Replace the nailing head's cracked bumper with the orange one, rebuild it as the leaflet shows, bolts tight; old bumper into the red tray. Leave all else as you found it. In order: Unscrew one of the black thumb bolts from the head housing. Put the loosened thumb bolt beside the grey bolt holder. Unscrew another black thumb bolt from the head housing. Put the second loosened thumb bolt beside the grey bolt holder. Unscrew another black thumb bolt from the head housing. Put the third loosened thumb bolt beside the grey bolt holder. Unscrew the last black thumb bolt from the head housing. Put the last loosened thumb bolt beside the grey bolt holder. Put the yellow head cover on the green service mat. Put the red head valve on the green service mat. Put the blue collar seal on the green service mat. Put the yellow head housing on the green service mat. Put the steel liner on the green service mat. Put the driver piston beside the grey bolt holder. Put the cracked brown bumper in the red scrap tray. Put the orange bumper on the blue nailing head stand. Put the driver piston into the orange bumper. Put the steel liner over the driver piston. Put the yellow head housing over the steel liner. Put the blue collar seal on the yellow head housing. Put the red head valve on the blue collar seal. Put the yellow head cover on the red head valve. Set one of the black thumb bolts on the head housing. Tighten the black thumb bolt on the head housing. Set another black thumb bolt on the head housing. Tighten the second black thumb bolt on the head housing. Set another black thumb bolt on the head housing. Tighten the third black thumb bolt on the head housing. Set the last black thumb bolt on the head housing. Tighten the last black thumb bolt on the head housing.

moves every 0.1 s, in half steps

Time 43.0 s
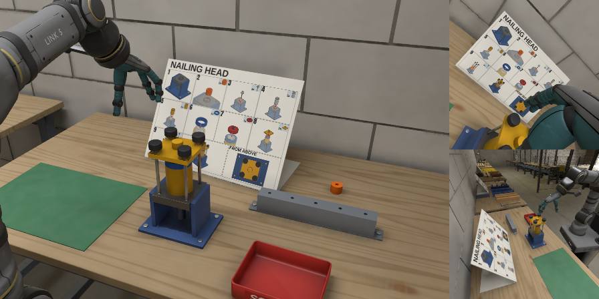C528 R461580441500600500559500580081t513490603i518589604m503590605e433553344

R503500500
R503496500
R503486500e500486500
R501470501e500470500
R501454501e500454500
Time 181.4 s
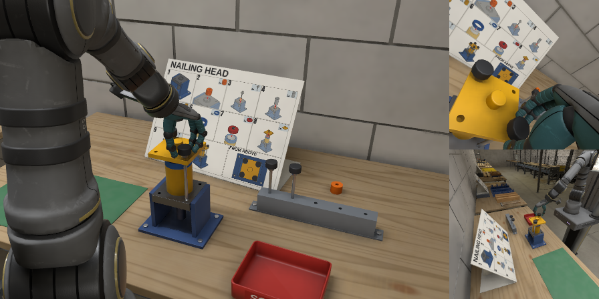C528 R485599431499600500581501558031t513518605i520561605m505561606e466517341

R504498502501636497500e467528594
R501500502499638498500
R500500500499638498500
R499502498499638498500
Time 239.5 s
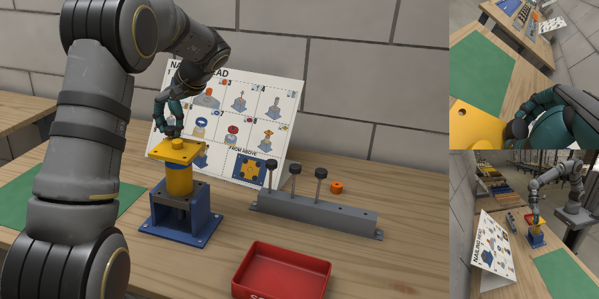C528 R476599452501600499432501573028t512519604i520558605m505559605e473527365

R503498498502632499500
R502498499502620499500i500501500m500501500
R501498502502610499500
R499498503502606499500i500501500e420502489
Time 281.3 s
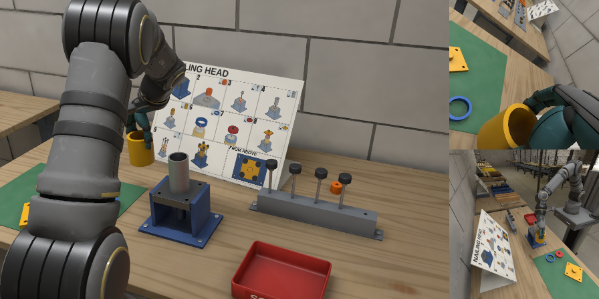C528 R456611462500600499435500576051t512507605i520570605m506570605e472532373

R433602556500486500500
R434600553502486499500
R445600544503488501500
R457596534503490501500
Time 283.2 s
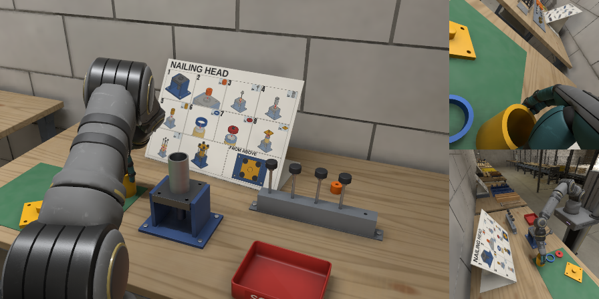C528 R441639473500600500426500567059t513503605i520575605m506574605e468554390

R502452499
R502464499
R502480499
hold
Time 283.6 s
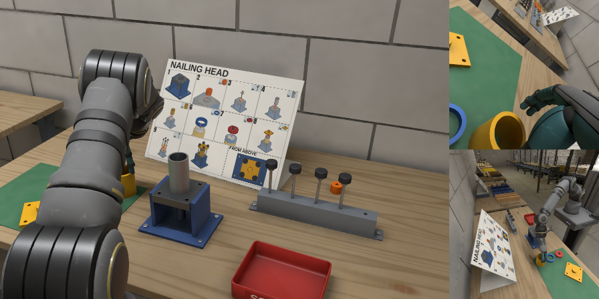C528 R441633473500600500426500567067t512499605i520579605m506579605e468551388

hold
hold
R512486490500502500500t500505500i499495500m500495500
R524470482500504500500
R543448466500508500500m500495500
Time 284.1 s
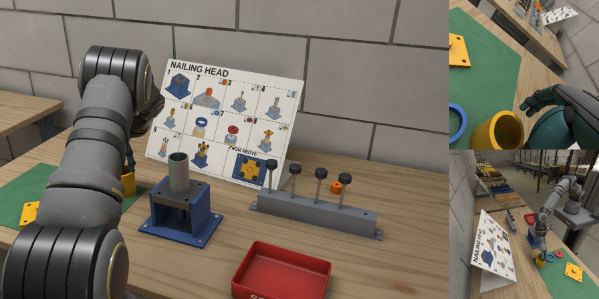C528 R442631472500600500427500568061t513502605i520575605m506576605e468549387

R557432455500512500500t500503500m500499500
R566422447500514500500t500510500i500495500m500495499
R571416444498516501500t500503500i500499500m500498500
R572418441498516501500t500499500m499500500
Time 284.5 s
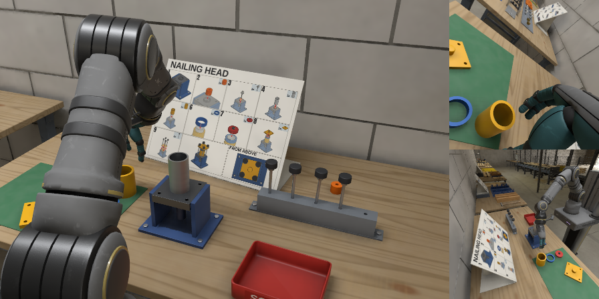C528 R453619464500600501432500574050t513509605i520572605m506572605e472536377

R575420439498518501500m500502501
R580432436500518500500m500501500
R585444433497520499500
R590464429497520499500
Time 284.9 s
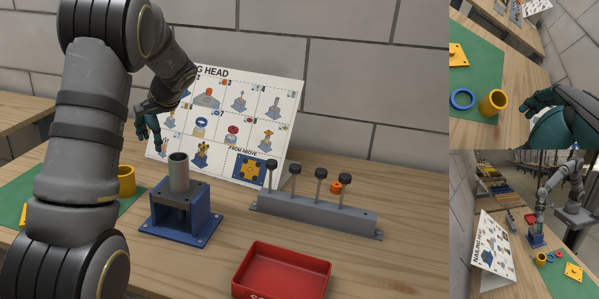C528 R466606453500600501441499581055t512505605i520573605m505573605e474526364

R589482430498520501500
R573496440500516500500
R555502456500512500500
R532502475
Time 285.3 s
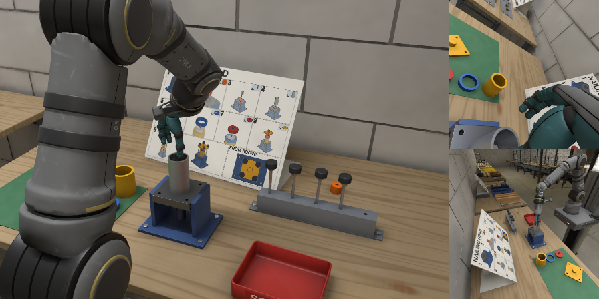C528 R479604443500600501450499586055t512505605i520573605m505573605e475522355

hold
hold
hold
hold
R502512499t500504500i500495500m500495500
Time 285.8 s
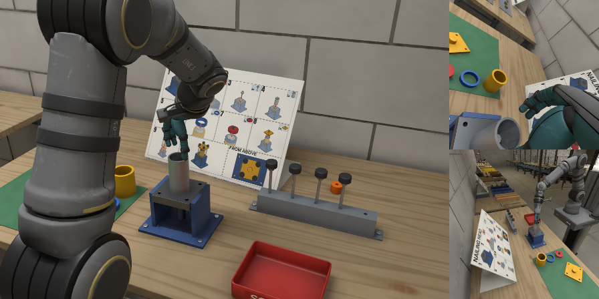C528 R481604442500600500450500587055t512505605i520573605m505573605e475522354

R502526499
R503542501t500504500m500495500
R501546502t500504500i500495500m500495500
R501544502t500504500i500495500m500495500
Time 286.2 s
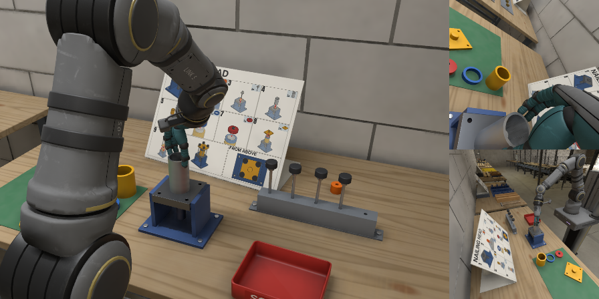C528 R481610442500600500450500587046t513509605i520568605m505567605e477523356

R500538500t500504500i500495500m500495500e502510518
R502526499t500504500i500495500m500495500
Rt500501500i500499500m500499500
Rt501509499i500496499m500497499
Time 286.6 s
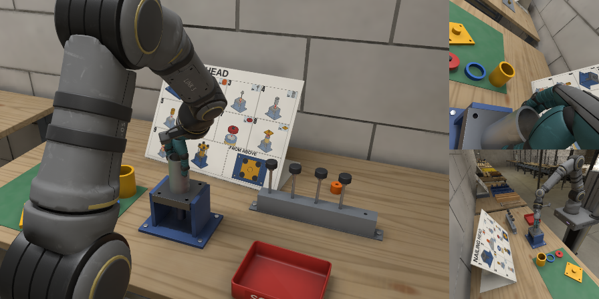C528 R481615442500600500450500587040t512512605i520564606m505564605e477524359

Rt501517497i499492499m500493498
Rt502522495i499489498m500490497
hold
Rt502522495i499487497m500488497
R500496500
R500478500
R502456499
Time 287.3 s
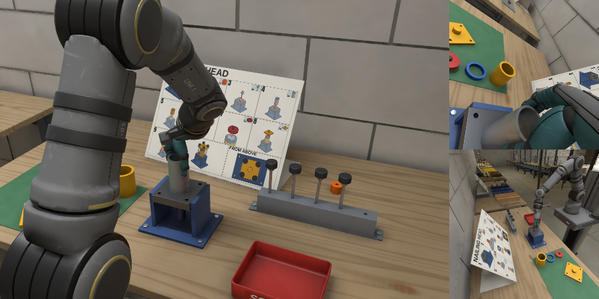C528 R481615441500600500450500587037t513514604i520563605m506563605e477524358

R503424501
R498408501
R484412508500498500500
R467434516498494501500
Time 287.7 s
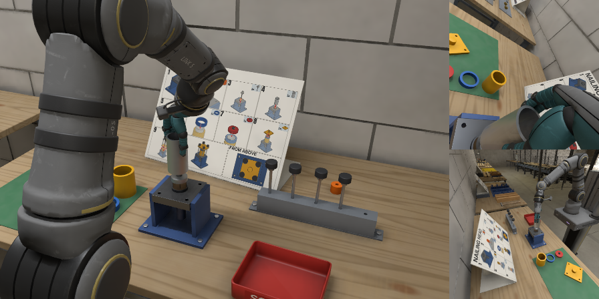C528 R480601442500600500450500587037t513514604i520563605m506562605e474521353

R457466522498490501500
R452492525500488500500
R436516533500486500500
R415530541500482500500
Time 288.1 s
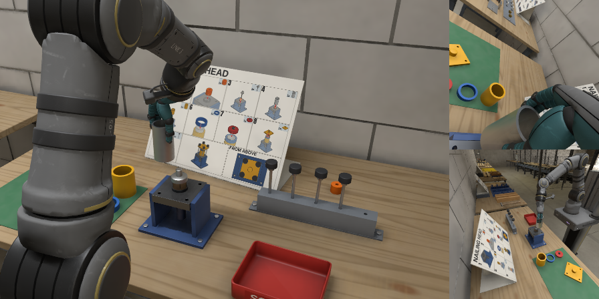C528 R471598446500600500445500583037t513514604i520563605m506562605e473522355

R399542549500480500500
R394548552500478500500
R392550554501478502500
R391550552501478502500
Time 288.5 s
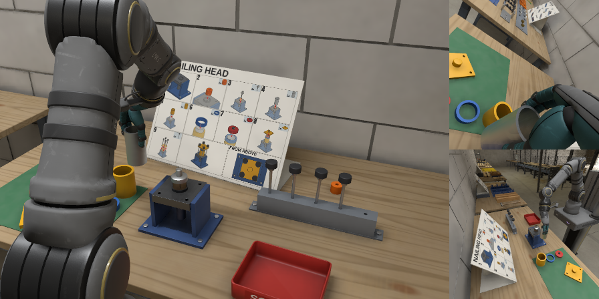C528 R456605454500600499436501577037t513514605i520563605m506562605e471528366

R392550554503478501500
R392552554503478501500
R394556552503478501500
R395562551501478502500
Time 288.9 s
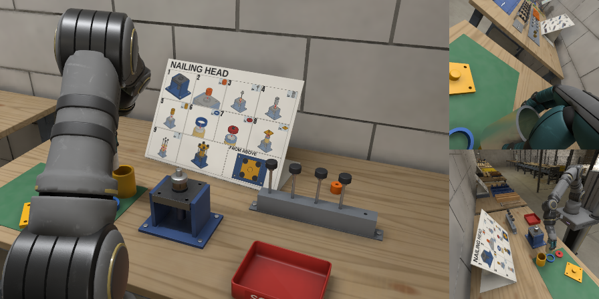C528 R434616464500600500425500566037t513514605i520563605m506562605e466537378

R400570548500478500500
R409580543500480500500
R428586536503484501500
R448586526503490501500
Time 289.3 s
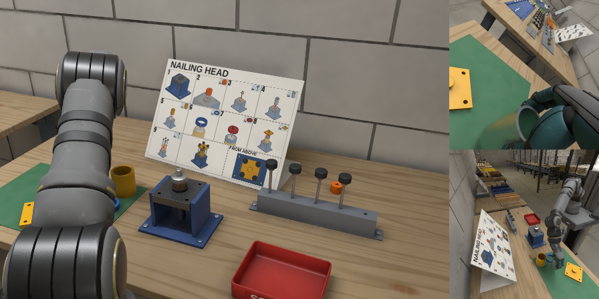C528 R418629472501600499418501557037t513514605i520563605m506562605e459554389

R472568515503494501500
R487548506t503522495
R498524501
hold
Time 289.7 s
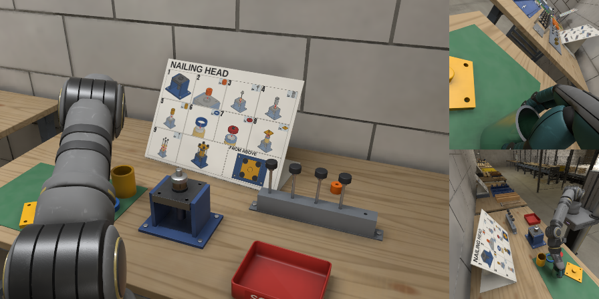C528 R414640474500600500416500554037t514513605i520563605m506562605e457563392

hold
hold
R503500501t501512498i499494499m500495498
R503500501500498500500t499500500i500499500m500499500
Rt500499500i500501500m500501500
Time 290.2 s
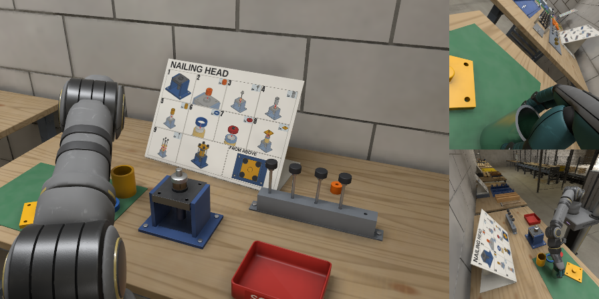C528 R414640474500600500416500554038t514512605i520564605m506563605e457563392

R502498499t500499500i500502500m500502500
R503484498t500499500i500502500m500502500
R502464499t500498500i500503500m500503500
R502444499t499494500i500507500m500508500
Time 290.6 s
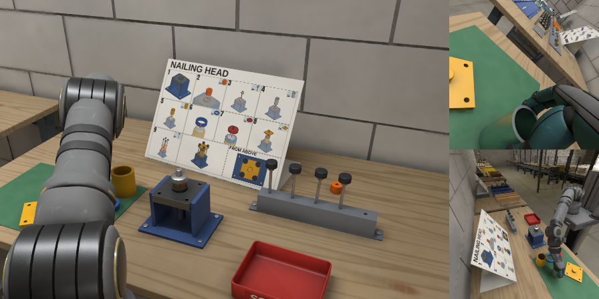C528 R414638474500600500416500554042t514511605i520566605m506565605e457562392

R502434499t499495500
R502450499t499497500i500504500
hold
hold
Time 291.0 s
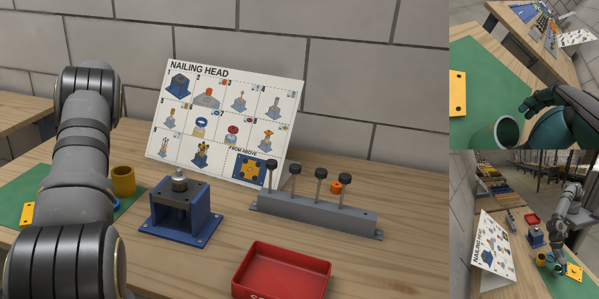C528 R414629474500600500416500554053t513506605i520572605m506572605e457558390

hold
hold
R520492490500504500500t500502500i500499500m499499500e503478493
R539484480500508500500t500509499i499495500m499496499e516454480
R569472466500514500500t500502500i500498500m500499500e532428468
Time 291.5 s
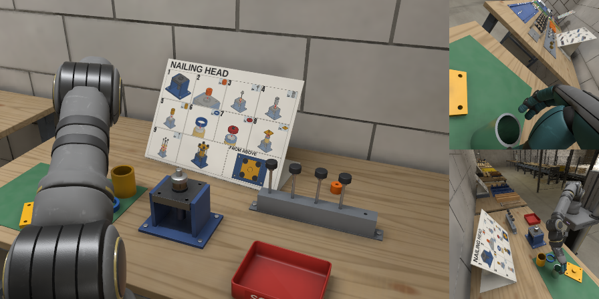C528 R416628473500600500417500555050t513508605i520571605m505571605e458554389

R590464455500518500500t500510499i499494500m500494499e543418456
R606458450498522501500t499498500i500501500m500500501e549416446
R613458446500522500500i500501500e547422440
R613458446500522500500
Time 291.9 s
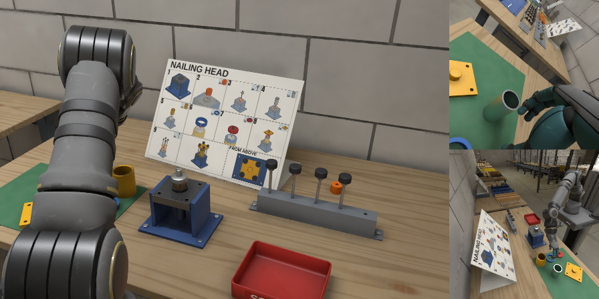C528 R433622465500600500424500565045t513512604i520569605m505569605e466540381

R613458443500524500500m500501500
R613456443498524501500
R613458443497524499500
R614466445497524499500
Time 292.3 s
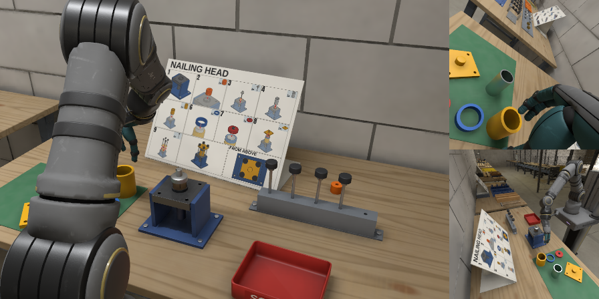C528 R452615455500600501434499575047t513510604i520569605m505570605e472530369

R616474444497524499500
R616486444498524501500
R611494447500522500500
R591500457500518500500
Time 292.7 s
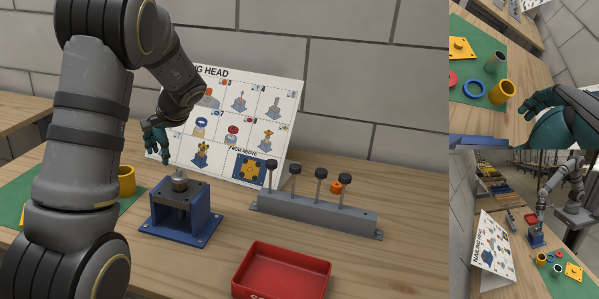C528 R469611447500600500444499583047t513509604i520569605m505570605e476525359

R569504466499514498500
R539504480
hold
hold
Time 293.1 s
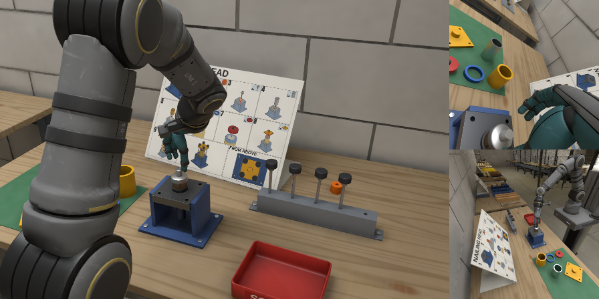C528 R481612441500600500450500587047t513509604i520569605m505570605e477523357

hold
hold
R503510501t500505500i500495500m500495500
R503522501
R503536501t500505500i500495500m500495500
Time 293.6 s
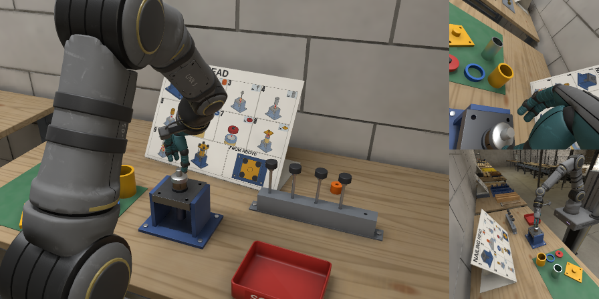C528 R481613441500600500450500587041t513512604i520566605m505566605e478524357

R501542502t500504500i500495500m500495500
R503540501t500504500i500495500m500495500
R501534502t500504500i500495500m500495500
R500522500t500504500i500495500m500495500
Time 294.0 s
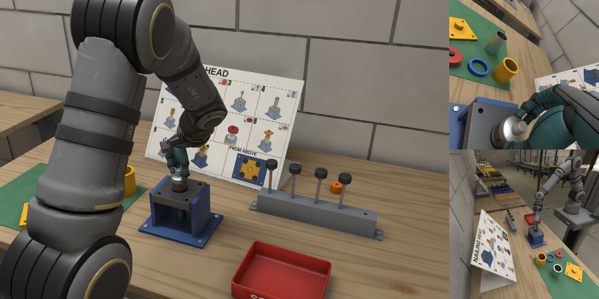C528 R481620442500600500450500587032t513516604i520561605m505561605e480526360

Rt500499500i500500499m500495500
Rt501505499i500498499m500498499
Rt501514497i499494499m500495498
Rt502522494i499490498m500492496
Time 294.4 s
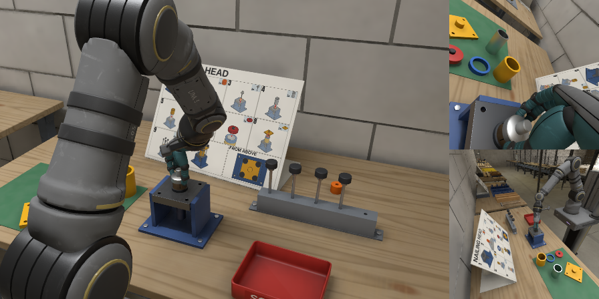C528 R481622442500600500450500587030t513517604i520560605m505559605e480526361

Rt502519495i499491498m500492497
Rt502514497i499493499m500494498
R503496501
R503478501
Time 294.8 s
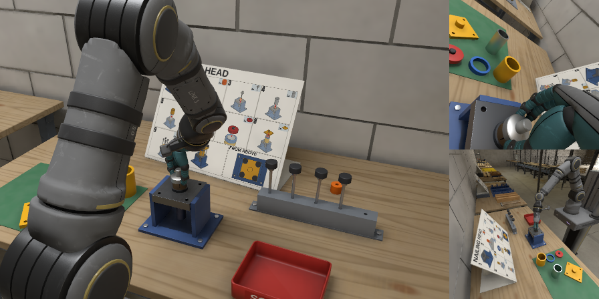C528 R481622442500600500450500587029t513518604i520560605m505559605e480526361

R503454501t501514497
R500424500
R500404500
R504392500500502500500t501515497i499492498
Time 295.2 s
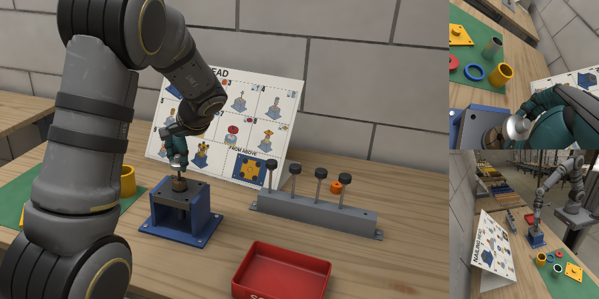C528 R481611442500600500450500587029t513518604i520560605m505559605e477523356

R516394499498504501500t501517496i499491498m500492498
R547418496498512501500t501520495i499490497m500491497
R584448495498520501500
R622476495500528500500i499489498
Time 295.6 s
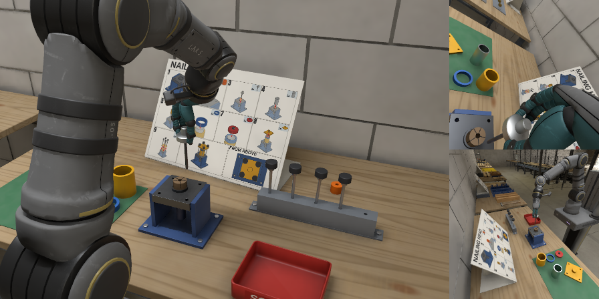C528 R487596441500600500456500590029t513518604i520560605m505559605e475521351

R642492494500534500500
R653500492500536500500
R656502492500536500500
R657502491500536500500
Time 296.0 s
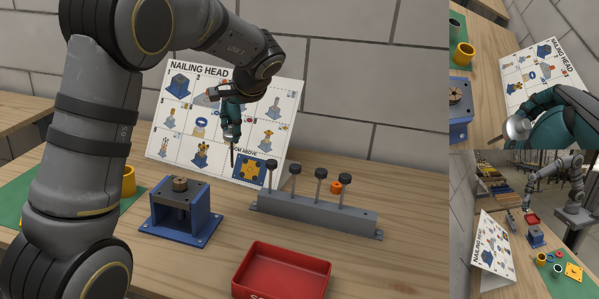C528 R512595440500600500475500597028t512518604i521560606m505559605e481523354

R657502491502538499500
R657502491502538499500e546532532
R656502492502538499500
R656502492500538500500
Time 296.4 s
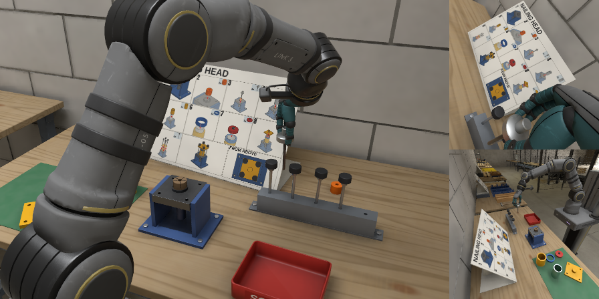C528 R536595439499600500494500600028t512518604i521559606m505559605e490529360

R656502492499538498500t503521494i498490497
R657502491499538498500
R653506492501536497500
R637532492502532499500
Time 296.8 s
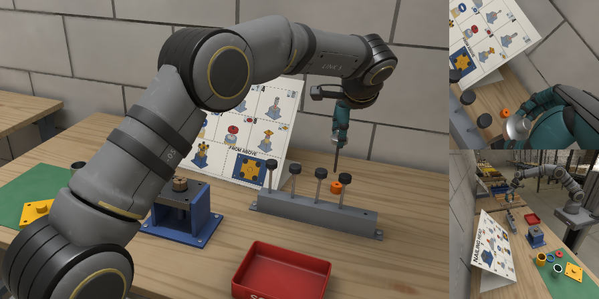C528 R566596437499600499519501598028t513518604i520560605m505559605e502540365

R613564493502528499500
R581598497502520499500
R551614499502512499500
R524604501501506497500
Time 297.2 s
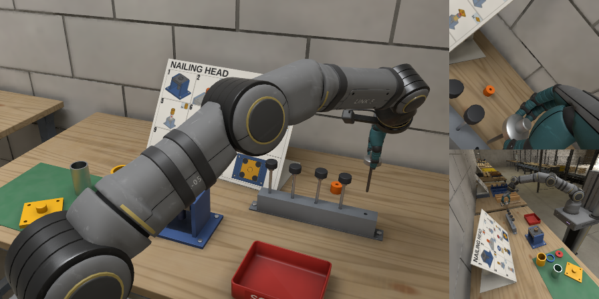C528 R583610436499600500532501595028t513518604i520560605m505559605e512555368

R508580502
R500546500
Rt501517496i499490498m500493498
Rt501513497i499492498m500494498
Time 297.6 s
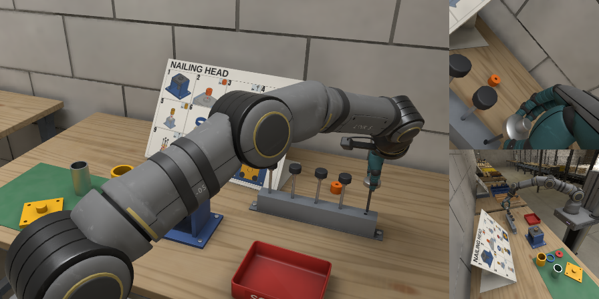C528 R584621436500600500533500594029t513518604i520560605m505559605e513559369

hold
Rt501514497
hold
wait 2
R498498501
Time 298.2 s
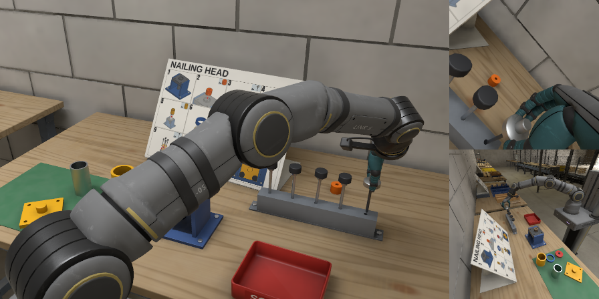C528 R584621436500600500533500594029t513518604i520560605m506559605e513559369

hold
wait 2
R500500500
R500504500
R500506500
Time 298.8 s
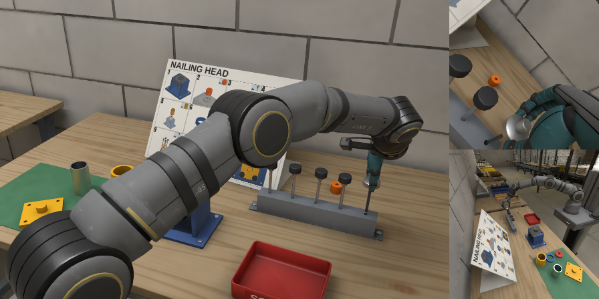C528 R584621436500600500533500594029t513518604i520560605m506559605e513559369

R500508500
R500506500
R500508500
R500508500
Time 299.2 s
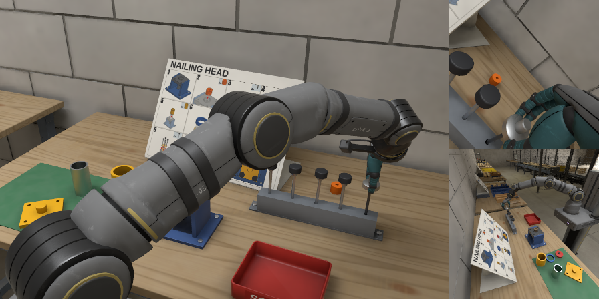C528 R584622437500600500533500594029t513518604i520560605m506559605e513559369

R500512500501500502500
R502512499502500503500
hold
hold
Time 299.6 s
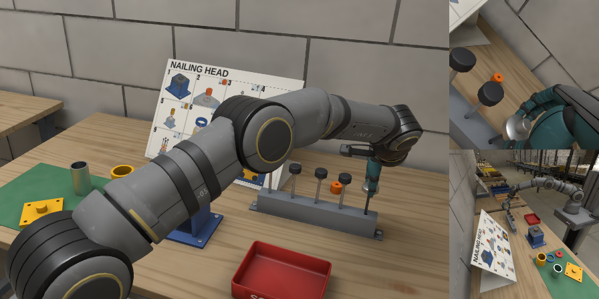C528 R584624436499600500533500594029t513518604i520560605m506559605e514561369

hold
hold
R500510500
R500522500
R499534498
